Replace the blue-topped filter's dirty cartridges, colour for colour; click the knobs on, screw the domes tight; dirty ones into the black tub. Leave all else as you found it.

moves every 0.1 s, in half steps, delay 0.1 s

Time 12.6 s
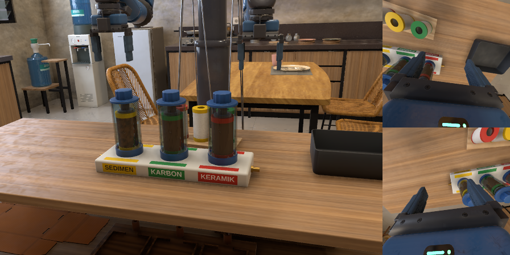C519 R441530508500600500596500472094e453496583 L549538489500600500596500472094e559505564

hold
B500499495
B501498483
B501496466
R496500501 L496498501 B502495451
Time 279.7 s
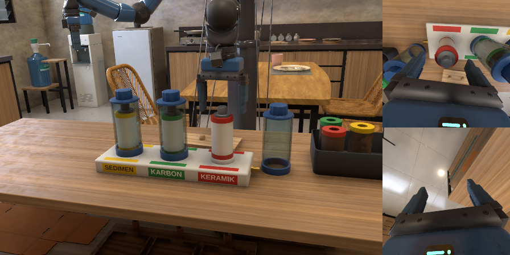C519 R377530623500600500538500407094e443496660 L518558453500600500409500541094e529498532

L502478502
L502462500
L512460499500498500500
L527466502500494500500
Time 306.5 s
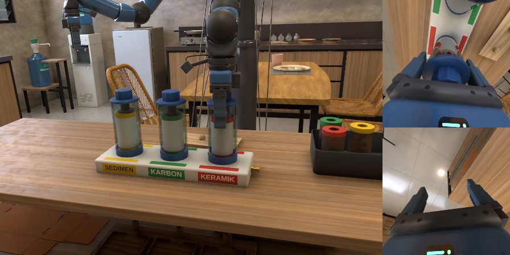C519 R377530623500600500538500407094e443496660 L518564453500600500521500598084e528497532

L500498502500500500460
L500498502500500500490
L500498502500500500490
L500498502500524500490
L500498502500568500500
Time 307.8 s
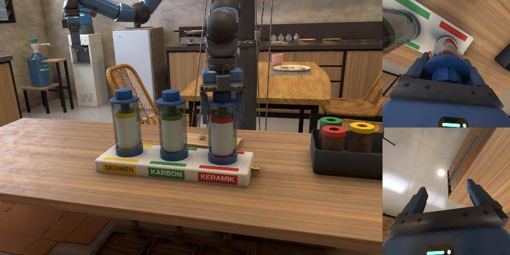C519 R377530623500600500538500407094e443496660 L518565453500600500600500492078e529497532

L500498502500606500500
L500498502500606500500
L500498502500606500500
L500498502500606498500
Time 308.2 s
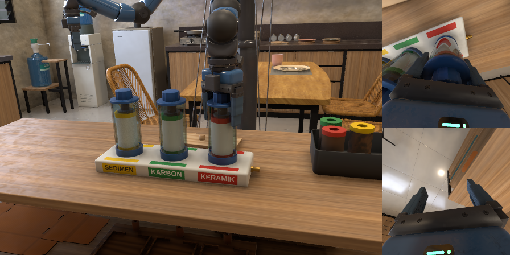C519 R377530623500600500538500407094e443496660 L518565453500600500563500422078e529497532

L500498502500606498500
L502498502500606498500
L502498502500604498500
L502498502500606498500
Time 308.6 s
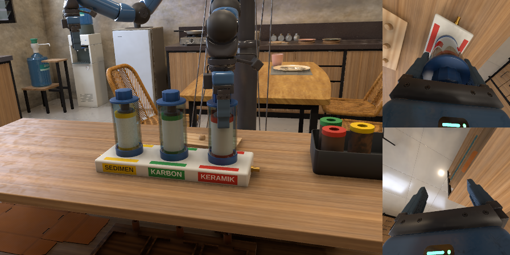C519 R377530623500600500538500407094e443496660 L518565453500600500487500401078e529497532

L500498502500606498500
L500498502500606498500
L500498502500592500500
L502498502500564500500
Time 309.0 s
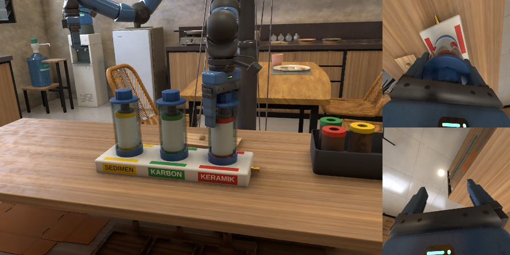C519 R377530623500600500538500407094e443496660 L518565453500600500420500440078e529497532

L500498502498538500500
hold
hold
hold
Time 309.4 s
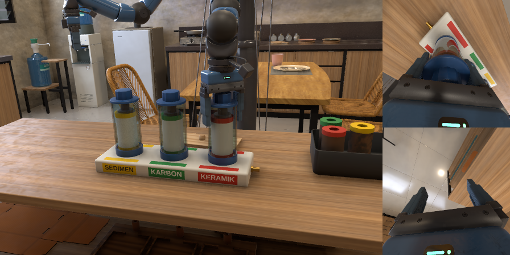C519 R377530623500600500538500407094e443496660 L518565453500600500407500463078e529497532

L500498502500514500516
hold
hold
hold
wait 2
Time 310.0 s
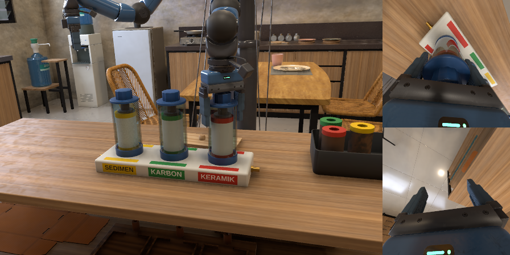C519 R377530623500600500538500407094e443496660 L518565453500600500406500465090e529497532

L502488500
L500468500
L500446500500502500500
L500428500
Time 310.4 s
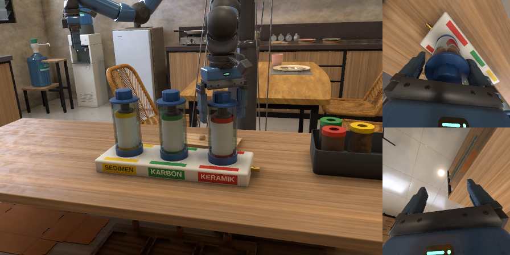C519 R377530623500600500538500407094e443496660 L518562453500600500405500468094e529498532

L501424506498500500500
L504436518494498501500
L506446538490494502500
L509450559484492501500
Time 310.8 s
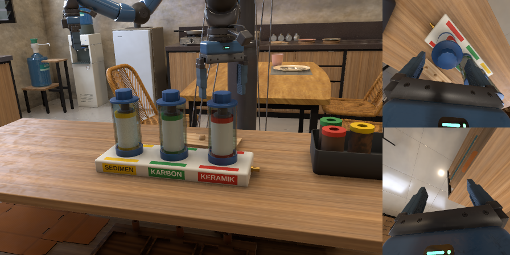C519 R377530623500600500538500407094e443496660 L518546454500600497405499468094e529499534

L510452576478490503500
L510454584477488505500
L512456583477488507500
L511458577477490505500
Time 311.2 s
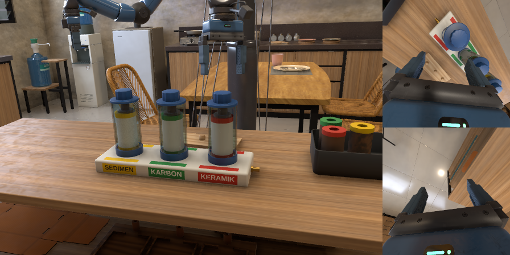C519 R377530623500600500538500407094e443496660 L520535470498598482408491462094e531510553

L510464565479492505500
L506474548485494505500
L504486528493496504500
hold
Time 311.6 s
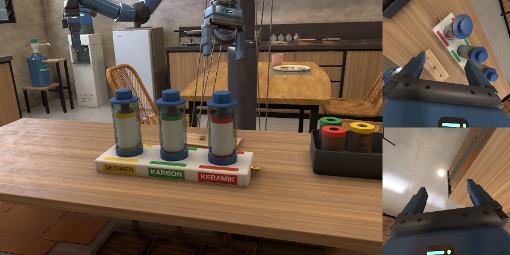C519 R377530623500600500538500407094e443496660 L522527484495594466411481459094e534516570

hold
L500502498500500500500
L500500500
hold
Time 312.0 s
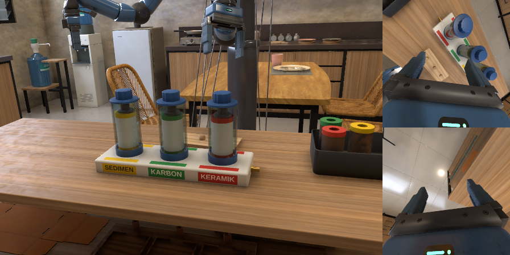C519 R377530623500600500538500407094e443496660 L522527485495594465411480459094e534516571

hold
hold
hold
hold
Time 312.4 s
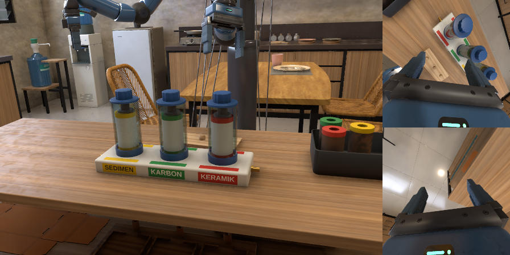C519 R377530623500600500538500407094e443496660 L522527485495594465411480459094e534516571

hold
hold
hold
hold
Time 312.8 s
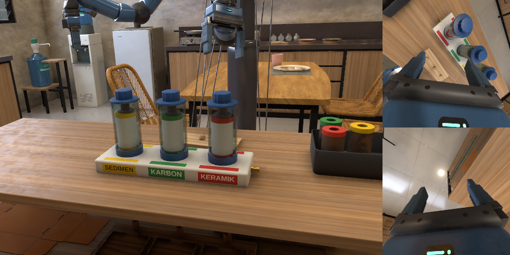C519 R377530623500600500538500407094e443496660 L522527485495594465411480459094e534516571

hold
hold
hold
hold
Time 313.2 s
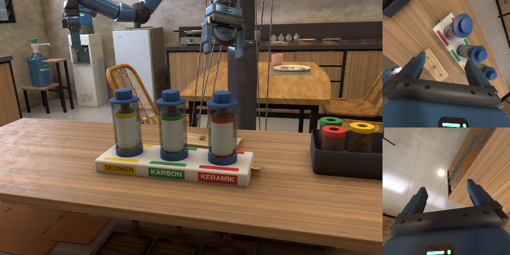C519 R377530623500600500538500407094e443496660 L522527485495594465411480459094e534516571

done
